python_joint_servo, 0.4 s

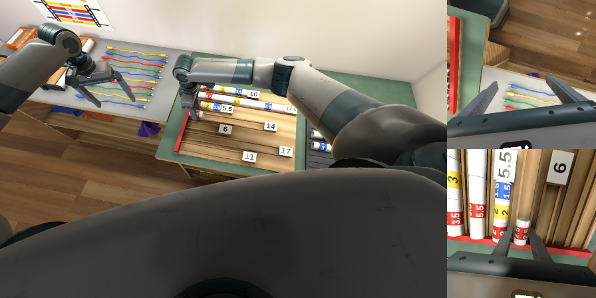R joints 61 10 -85 78 62 -84 1, 600 17 834, 0 0 -100, -92 39 0, 42. L joints 62 45 -66 88 70 -92 39, 648 330 947, 0 0 -100, 0 100 0, 128. Torso joints 834. Base. Head -12 68. Camera 113 -10 1533, 37 -8 -93, -21 -98 0
right.servo_j([1.068, 0.177, -1.483, 1.368, 1.084, -1.468, 0.023])
right.gripper.move(0.042)
left.servo_j([1.078, 0.777, -1.158, 1.544, 1.224, -1.610, 0.688])
left.gripper.move(0.128)
torso.move(0.834)
base.move(0.000, 0.000, 0.000)
head.move(-0.210, 1.179)

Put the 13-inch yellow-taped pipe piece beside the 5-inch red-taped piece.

right.servo_j([1.067, 0.183, -1.483, 1.374, 1.083, -1.468, 0.023])
head.move(-0.207, 1.179)
